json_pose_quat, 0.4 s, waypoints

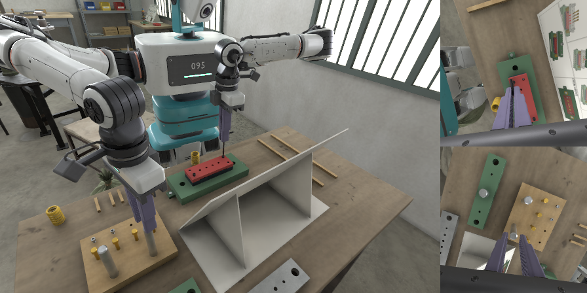R 537 -277 148, 0 0 -100, -94 -34 0, 25. L 319 18 146, 0 1 -100, 100 0 0, 4. Base. Camera 854 -282 539, -72 39 -58, 45 89 4
{"right": {"position": [0.537, -0.277, 0.148], "rotation": [0.002, -0.819, 0.574, -0.001], "gripper": 0.025}, "left": {"position": [0.319, 0.018, 0.146], "rotation": [0.003, -0.707, -0.707, -0.001], "gripper": 0.004}, "base": [0.000, 0.000, 0.000]}

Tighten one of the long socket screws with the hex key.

{"left": {"position": [0.318, 0.018, 0.145], "rotation": [0.000, -0.953, -0.304, -0.002], "gripper": 0.000}}
